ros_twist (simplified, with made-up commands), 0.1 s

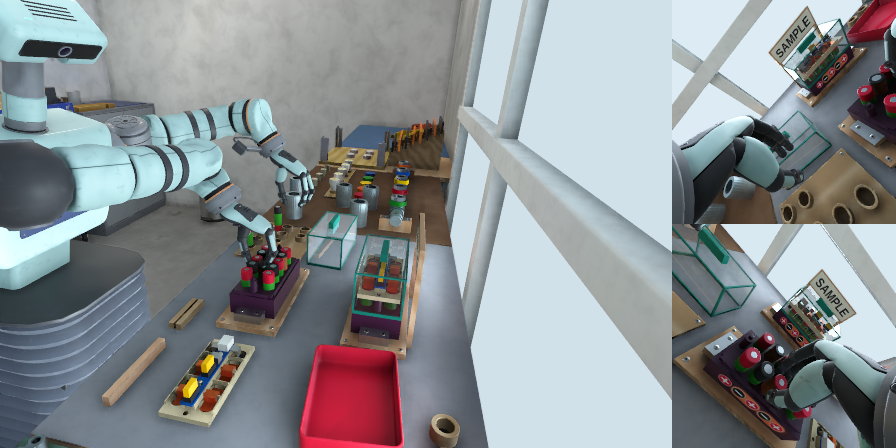R 530 1 79, 0 0 -100, 100 -1 0, 16, tips 13 24 105, 20 53 106, 5 52 106. L 541 194 134, 0 0 -100, -100 0 0, 26, tips 12 -20 105, 20 -58 106, 5 -59 105. Base. Camera 784 -607 426, -16 91 -38, 98 19 5

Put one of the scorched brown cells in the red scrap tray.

right_twist: {linear: {x: 0.000, y: 0.000, z: 0.000}, angular: {x: 0.00, y: 0.00, z: 0.00}}
right_gripper: {position: 0.000}
right_thumb: {thumb_x: -0.001, thumb_y: 0.023, thumb_z: 0.002}
right_index: {index_x: 0.001, index_y: 0.043, index_z: -0.008}
right_middle: {middle_x: 0.000, middle_y: 0.040, middle_z: -0.008}
left_twist: {linear: {x: 0.000, y: 0.000, z: 0.000}, angular: {x: 0.00, y: 0.00, z: 0.00}}
left_gripper: {position: 0.026}
left_thumb: {thumb_x: 0.000, thumb_y: 0.000, thumb_z: 0.000}
left_index: {index_x: 0.000, index_y: 0.000, index_z: 0.000}
left_middle: {middle_x: 0.000, middle_y: 0.000, middle_z: 0.000}
cmd_vel: {linear: {x: 0.000, y: 0.000}, angular: {z: 0.00}}
